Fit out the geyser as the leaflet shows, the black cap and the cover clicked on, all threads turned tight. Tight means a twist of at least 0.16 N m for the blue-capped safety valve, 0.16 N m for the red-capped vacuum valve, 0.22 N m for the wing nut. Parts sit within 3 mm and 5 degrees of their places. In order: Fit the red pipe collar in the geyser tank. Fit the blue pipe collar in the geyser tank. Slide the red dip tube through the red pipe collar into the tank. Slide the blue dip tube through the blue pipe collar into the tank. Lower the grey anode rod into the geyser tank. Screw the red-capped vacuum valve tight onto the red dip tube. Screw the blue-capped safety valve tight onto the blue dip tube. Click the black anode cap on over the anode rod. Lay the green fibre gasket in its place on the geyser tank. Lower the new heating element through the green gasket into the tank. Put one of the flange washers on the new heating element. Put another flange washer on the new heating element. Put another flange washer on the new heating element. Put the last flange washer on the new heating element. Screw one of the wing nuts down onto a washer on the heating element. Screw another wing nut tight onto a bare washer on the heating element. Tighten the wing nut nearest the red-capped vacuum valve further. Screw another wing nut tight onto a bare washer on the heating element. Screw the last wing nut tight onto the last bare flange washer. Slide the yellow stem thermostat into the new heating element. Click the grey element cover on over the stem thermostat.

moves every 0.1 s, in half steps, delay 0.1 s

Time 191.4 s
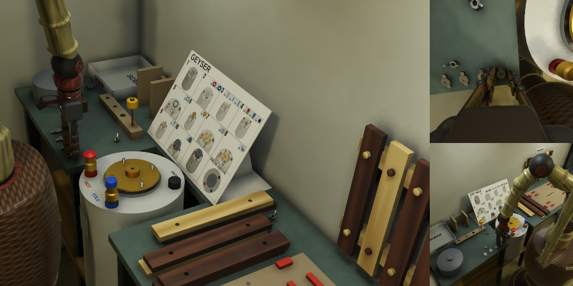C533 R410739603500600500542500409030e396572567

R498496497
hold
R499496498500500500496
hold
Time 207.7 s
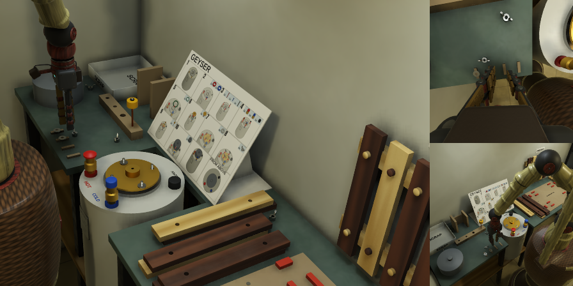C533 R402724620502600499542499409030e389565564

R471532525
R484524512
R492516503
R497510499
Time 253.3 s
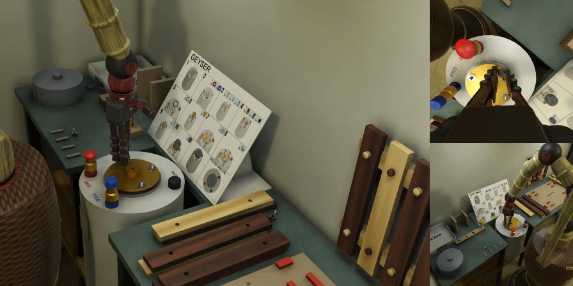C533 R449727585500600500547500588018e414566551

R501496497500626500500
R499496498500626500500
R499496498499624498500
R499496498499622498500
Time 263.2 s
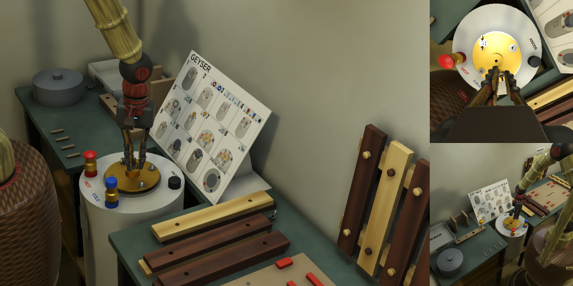C533 R463720562500600501600500507015e416561536

R517516478499464498500
R507512489499480498500
R503510493499488498500
R501504497
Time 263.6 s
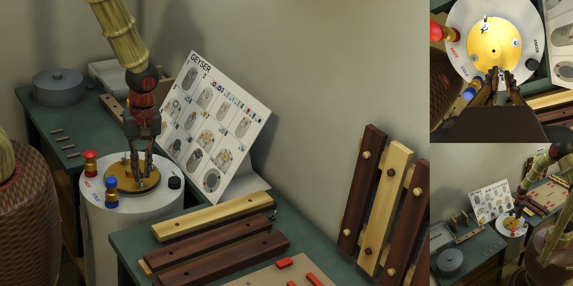C533 R465723559500600500597500525015e418563536

R499502498500498500500
hold
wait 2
R501496497
R501498494
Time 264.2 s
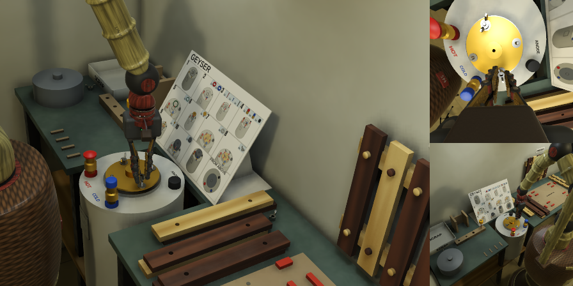C533 R466724559500600500596500527015e419564536

hold
R500500496
R499502498
R499504498
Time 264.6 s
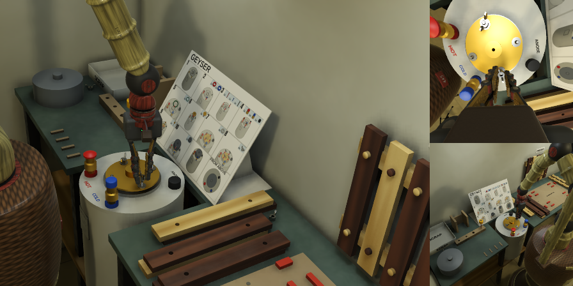C533 R466725559500600500596500527015e420564536

R499504498
R499502498
R499502498
R501504497
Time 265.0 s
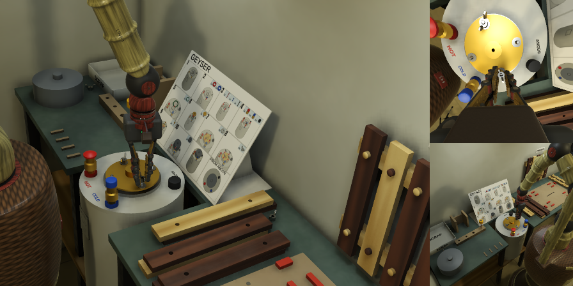C533 R466726559500600500596500527015e421565537

R500506496
R500510496
R499510498
R499504498500508500500
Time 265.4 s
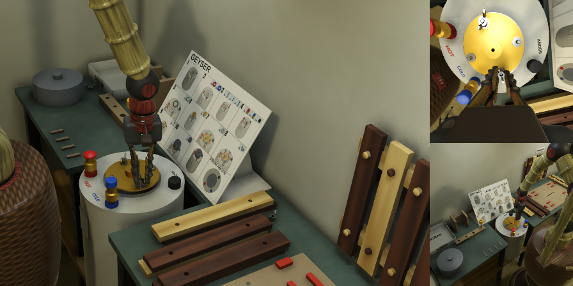C533 R466728559500600500596500527015e422566537

R499498498500548500500
R499498498500590500500
R499498498499614498500
R502498499501618497500
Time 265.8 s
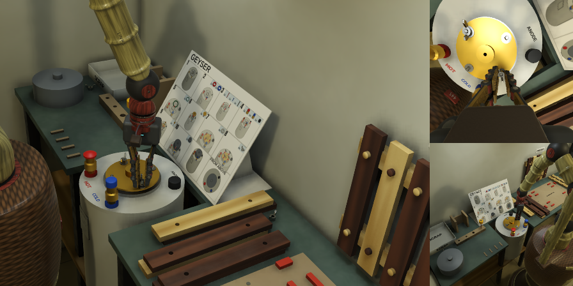C533 R466728559500600500599500484015e422566537

R502498499502618499500
R502498499502620499500
R502498499502620499500
R502498499501618497500
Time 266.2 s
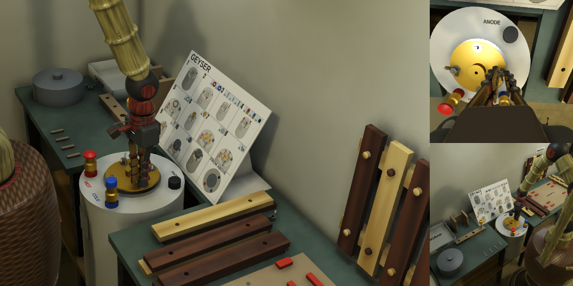C533 R465728559500600500552500415015e422566537

R502498499499618498500
R502498499500620500500
R502498499502620499500
R502498499501620497500
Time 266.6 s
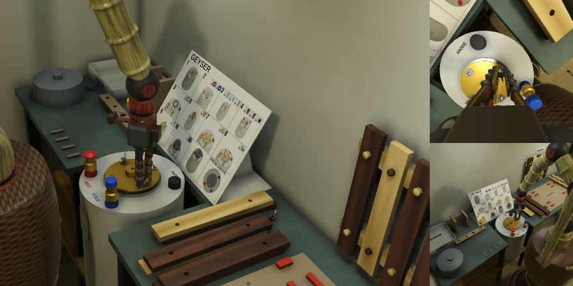C533 R465728559500600500459499409015e422566538

R502498499501618497500
R502498499501618497500
R503498498501620497500
R503498498501620497500
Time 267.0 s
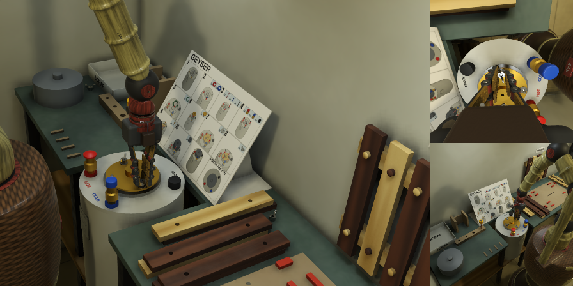C533 R465728559500600499404500472015e422566538

R501496497501618497500
R501496497499618498500
R501496497500620500500
R501496497502612499500
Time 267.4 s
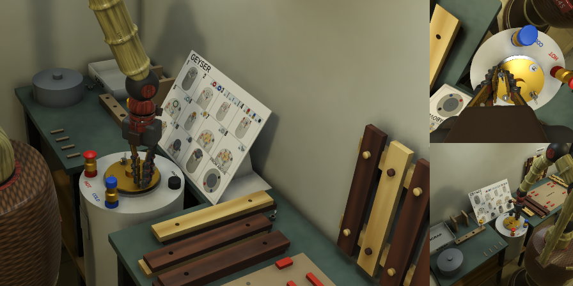C533 R465728559500600499416500555015e422566537

R501496497501570497500
R501496497499528498500
hold
R501496497500500500500
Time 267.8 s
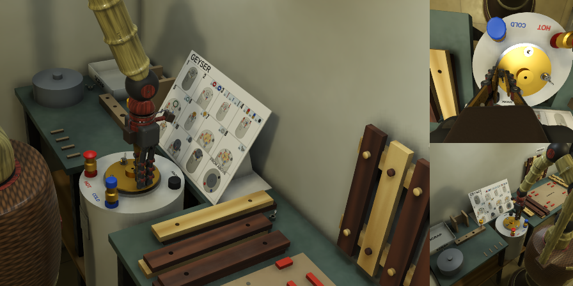C533 R465728559500600500438501578015e422566537

hold
hold
R501496497500498500510
R501496497500498500505
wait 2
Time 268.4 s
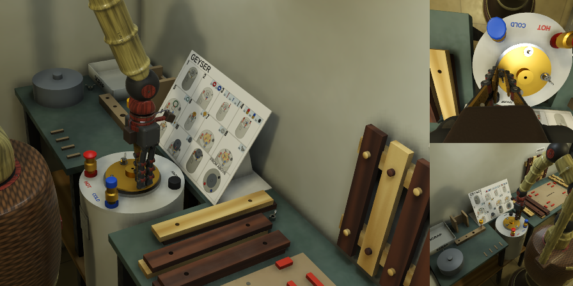C533 R466728559500600500437500578017e422566537

R499496498500500500514
R499488498
R499480498500492500500
R498474497500452500500
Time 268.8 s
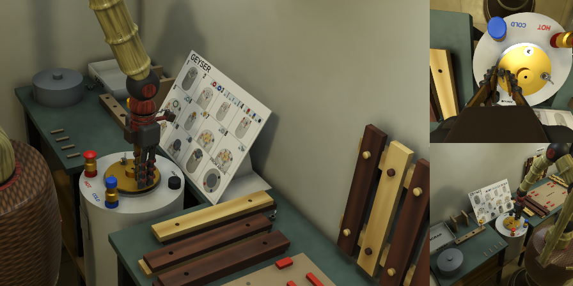C533 R466727559500600499437501578020e421565537

R496474498500406500500
R497480499501384502500
R499486498501380502500
R501492497500378500500
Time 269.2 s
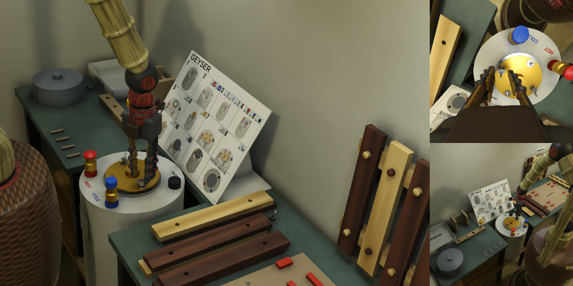C533 R465723559500600500406501533034e418563536

R501496497500378500500
R498498497500378500500
R499496498501380502500
R499496498501380502500
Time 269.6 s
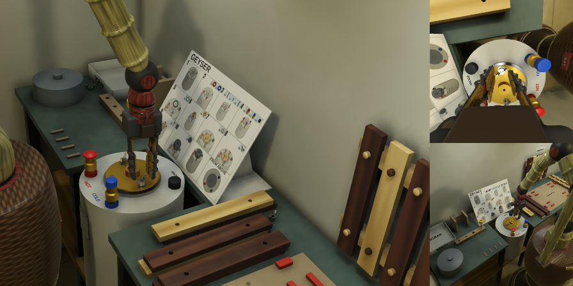C533 R466722559501600500415501448034e418563535

R501498497500378500500
R498498497500378500500
R498496497500380500500
R499496498500380500500
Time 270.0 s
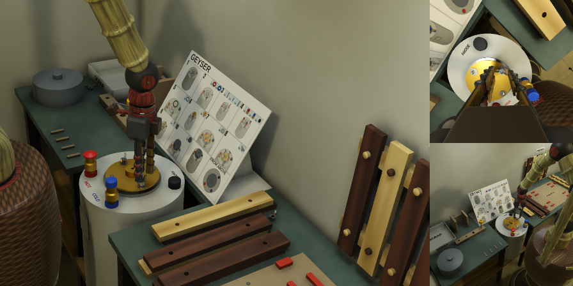C533 R466722559501600500486500401034e418563535

R499498498500378500500
R499498498500378500500
R501498497500380500500
R500498496500380500500
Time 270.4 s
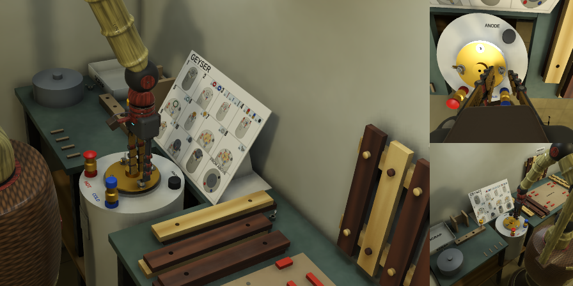C533 R466722559501600500575499434034e418563535

R498498497500378500500
R499496498500378500500
R499496498498380501500
R499498498498380501500
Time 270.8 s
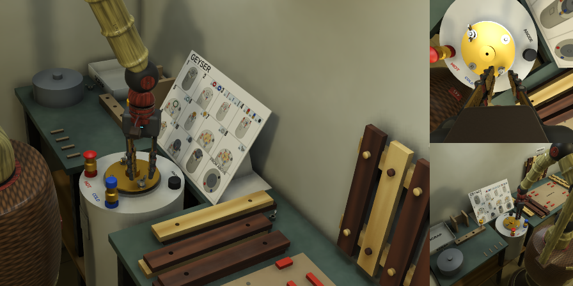C533 R466722559501600500600499505034e418563535

R499498498500378500500
R499496498501378502500
R498496497501378502500
R500494496500380500500
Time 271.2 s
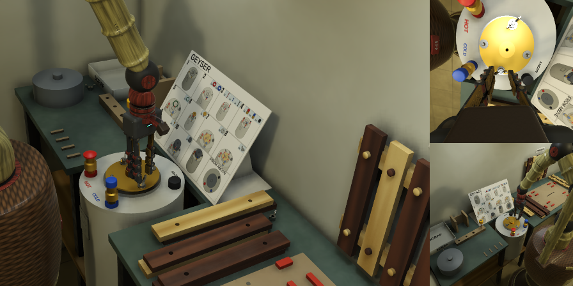C533 R465722559500600500560500580034e418563536

R501494497502388499500
R499504498500428500500
R498518497500472500484
R499522498
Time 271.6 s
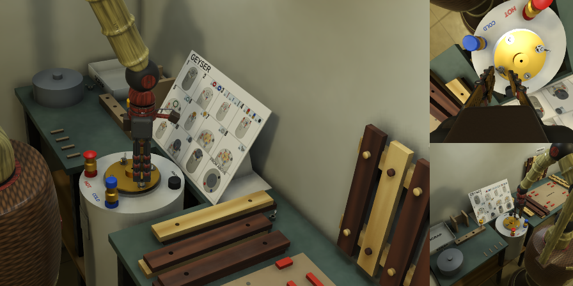C533 R466722559500600500490500600034e418563536

R499514498500508500500
R499504498500550500500
R498500497502594499500
R499498498502616499500
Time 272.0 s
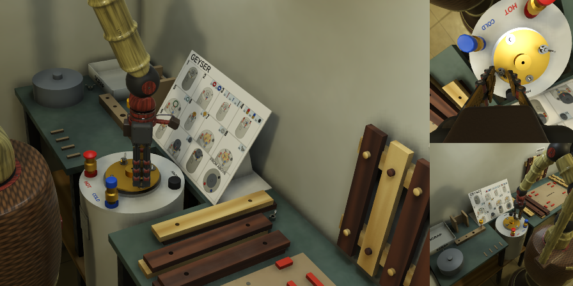C533 R465726559500600499511501599027e421565537

R503498501501622497500
R503498501500622500500
R503498501500622500500
R502498499502622499500
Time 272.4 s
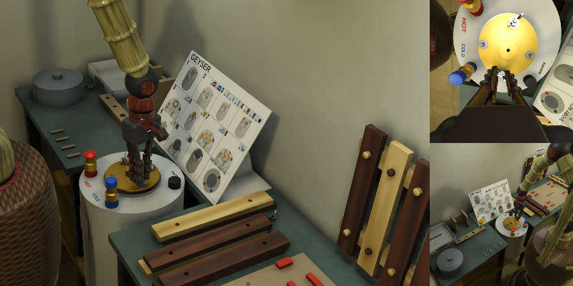C533 R465726559500600500583500556018e421565537

R502498499501622497500
R502498499499624498500
R502498499500624500500
R501498497502622499500
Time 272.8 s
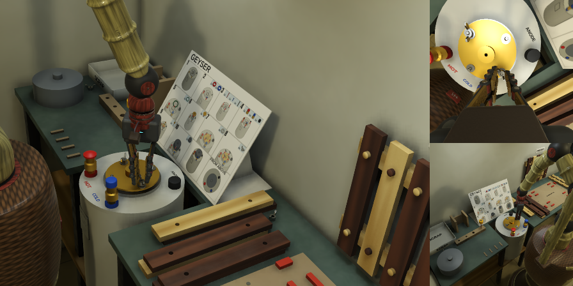C533 R465726559500600500598500482018e421565537

R501498497502622499500
R501498497500622500500
R501498497500622500500
R499498498499622498500
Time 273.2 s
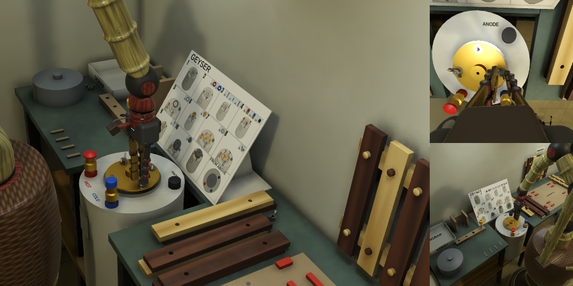C533 R466726559500600500548500412018e421565537

R498498497501622497500
R498498497502620499500
R498498497502620499500
R498498497500622500500
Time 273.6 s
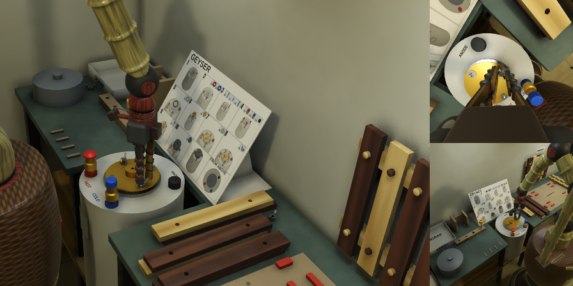C533 R466726559501600500463500407018e421565537

R496498498500622500500
R496498498500622500500
R496498498500622500500
R496498498500622500500
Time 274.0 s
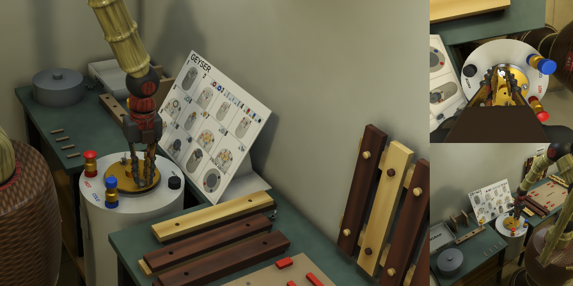C533 R466726559500600500402500480018e421565537

R497498499500620500500
R497498499500620500500
R497498499500614500500
R497498499500574500500
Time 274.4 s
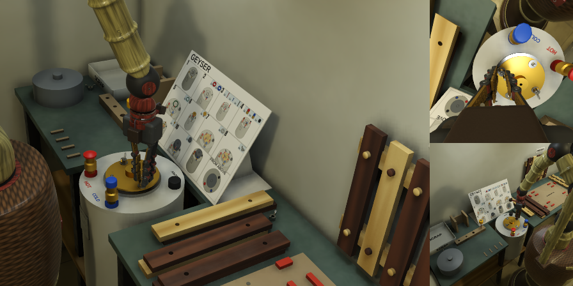C533 R466726559500600500416500554018e421565537

hold
hold
hold
R497486499500450500516
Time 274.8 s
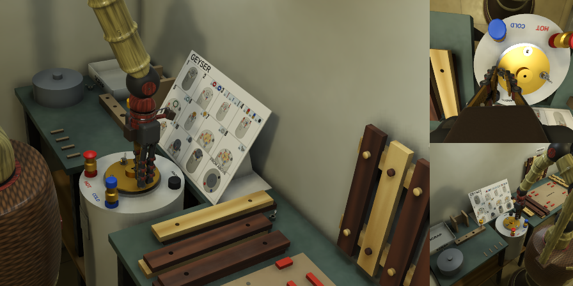C533 R466726559500600499438500578018e421565537

R497476499500400500500
R499476498502378499500
R499484498501376502500
R501492497501376502500
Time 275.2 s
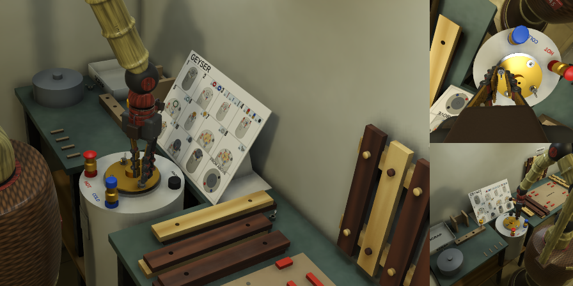C533 R465723559501600499405501532019e418563536

R502496499500376500500
R501498497500376500500
R498496497500376500500
R498496497501378502500
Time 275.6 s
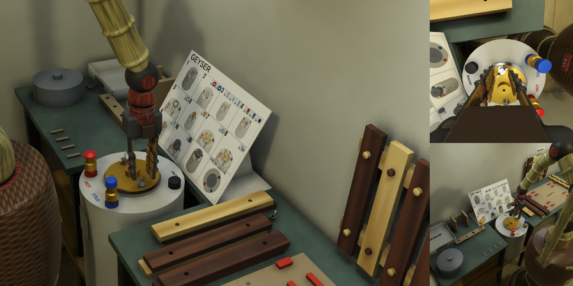C533 R466723559501600500423500437034e418563536

R499496498501378502500
R499498498500376500500
R501498497500376500500
R498498497500376500500
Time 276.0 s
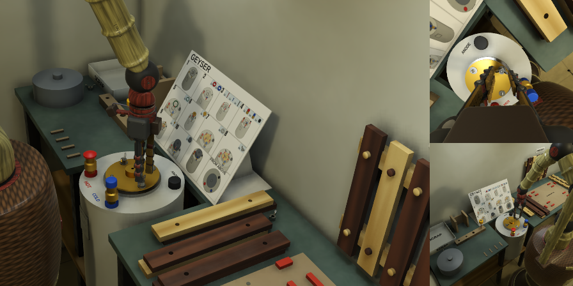C533 R466723559501600500501500400034e418563536

R499498498500376500500
R499498498500378500500
R499496498500378500500
R500496496500376500500
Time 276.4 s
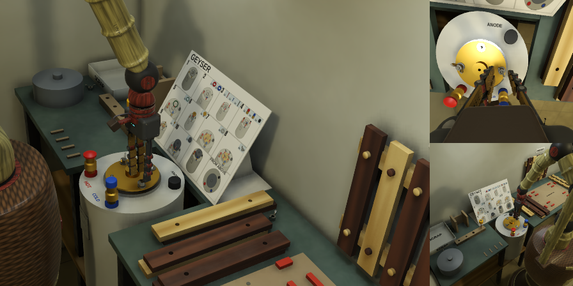C533 R465723559501600500571500430034e418563536

R500496496500376500500
R499498498500376500500
R499498498500378500500
R499498498500378500500
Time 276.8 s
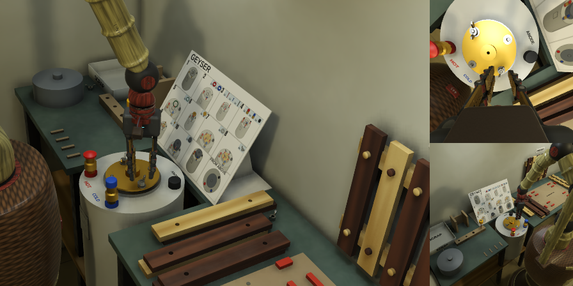C533 R466723559501600500599499512034e418563536

R499496498500376500500
R499496498500376500500
R499496498500376500500
R498494497500376500500
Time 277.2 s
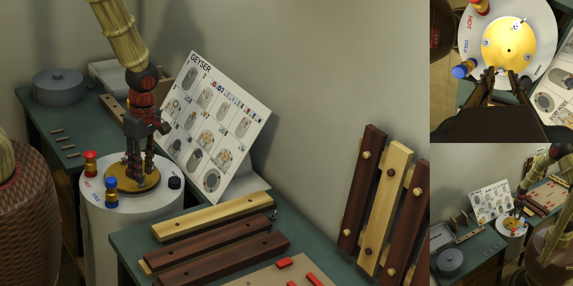C533 R466723559501600500543500590034e418563536

R498494497500386500500
R501506497500428500500
R499520498500472500484
R499520498
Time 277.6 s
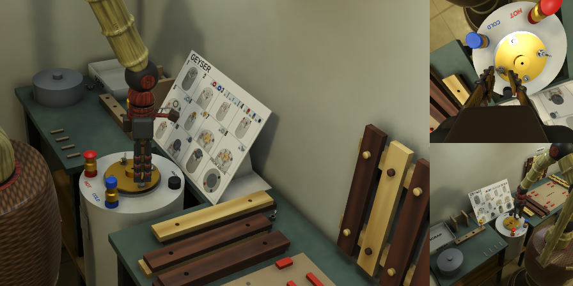C533 R466723559501600500480500598034e419563536

R499512498500508500500
R500504496500550500500
R498502497502596499500
R500500500502620499500
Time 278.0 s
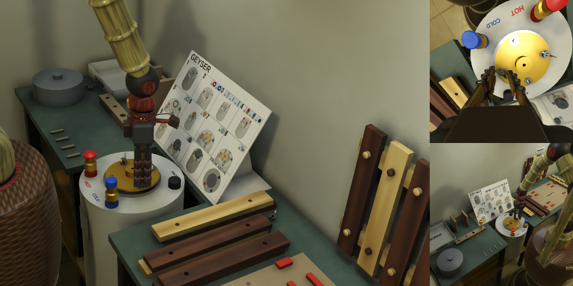C533 R465726559500600499501501600024e421565537

R502498503502624499500
R503498501500624500497
R503498501499626498500
R503498501499626498500
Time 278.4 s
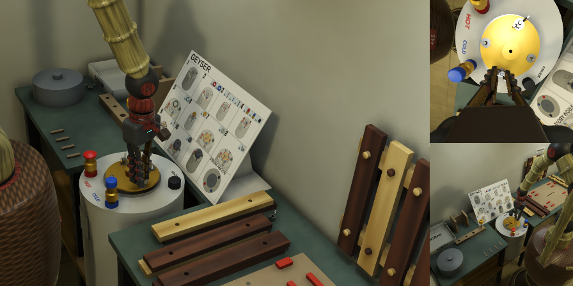C533 R465727559500600500570500571017e421565537

R502498499502626499500
R502498499502626499500
R501498497500624500500
R499498498500624500503
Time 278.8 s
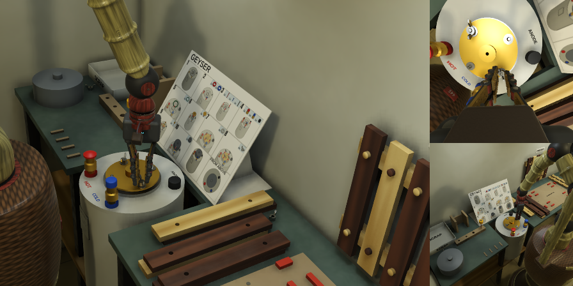C533 R465727559500600500597500478016e421565537

R499498498501626497500
R501498497501626497500
R501498497500624500500
R501498497500622500500
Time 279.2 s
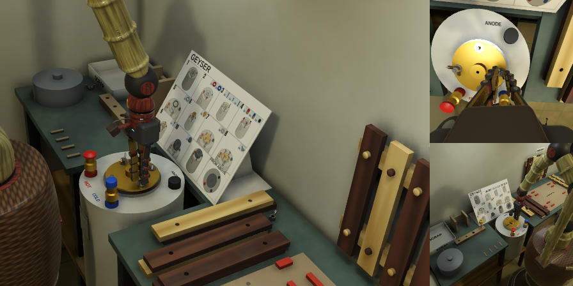C533 R465727559501600500552499415016e421565537

R499498498500624500500
R498496497502624499500
R498496497502624499497
R498496497500624500496
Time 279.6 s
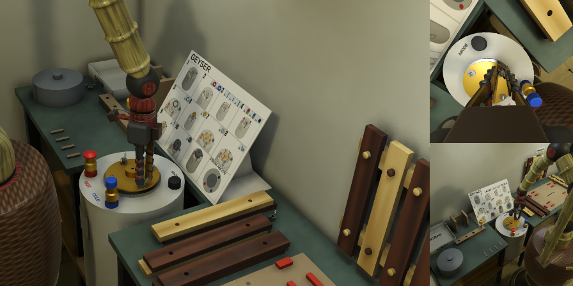C533 R466727559500600500466500406019e421565537

R498498497500624500508
R496498498500624500500
R496498498500622500500
R497498499500622500500
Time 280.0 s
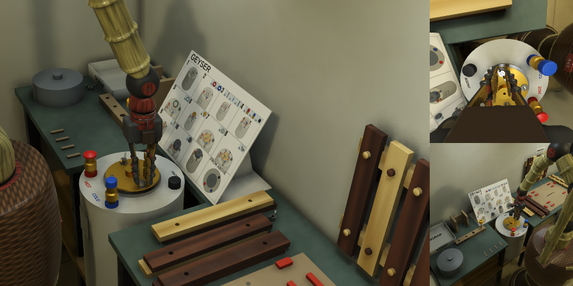C533 R466727559500600500405500468016e421565537

R497498499499624498500
R496498498499624498500
R496498498500616500500
R497498499500574500500
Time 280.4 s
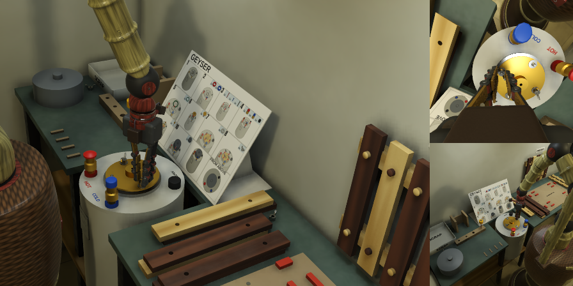C533 R466727559501600499422501562018e421565537

R499498498500528500500
hold
hold
R499486498502450499516
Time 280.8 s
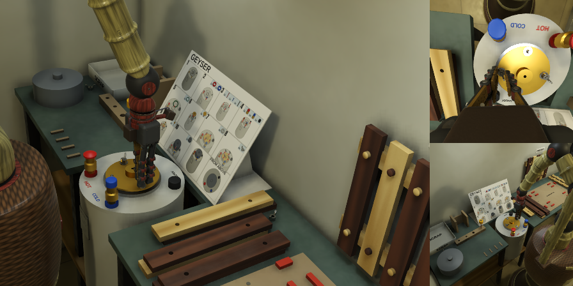C533 R466727559500600499437501578018e421565537

R499476498500400500500
R499476498500378500500
R499484498501378502500
R499492498501376502500
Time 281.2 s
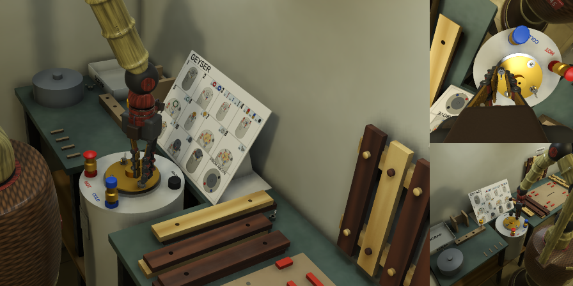C533 R465724559501600499405501532018e419563536

R501496497501376502500
R501498497500376500500
R499498498500376500500
R499496498500376500500
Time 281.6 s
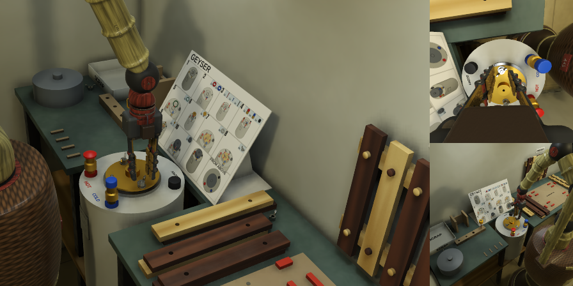C533 R466723559501600500423500437034e418563536

R498496497500378500500
R498498497500378500500
R498498497500376500500
R501498497501376502500
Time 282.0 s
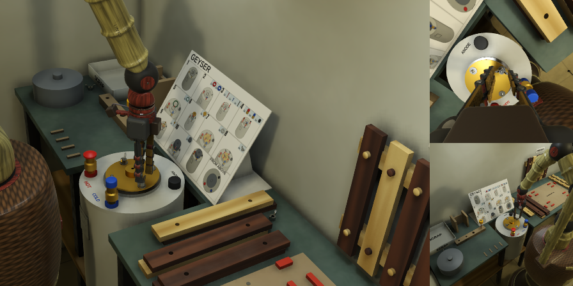C533 R465723559501600500489500401034e418563536

R501496497501378502500
R499498498500378500500
R499496498500376500500
R499496498500376500500
